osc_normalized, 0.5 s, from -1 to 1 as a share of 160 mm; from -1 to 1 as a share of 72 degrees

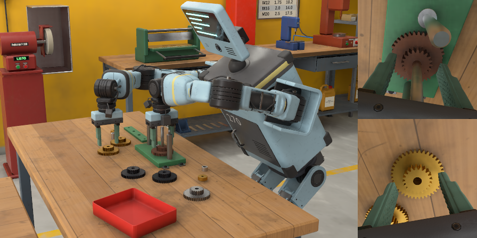R 634 -129 45, 1 0 -100, 100 0 1, 58. L 478 29 62, -1 0 -100, -100 1 1, 58. Base. Camera 1207 1626 643, -43 -86 -27, -89 45 0

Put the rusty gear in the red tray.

[-0.126, -0.108, 0.633, 0.000, 0.000, 0.000, -0.05, -0.001, -0.001, -0.051, 0.001, 0.002, 0.000, 0.96, 0.000, 0.000, 0.000]
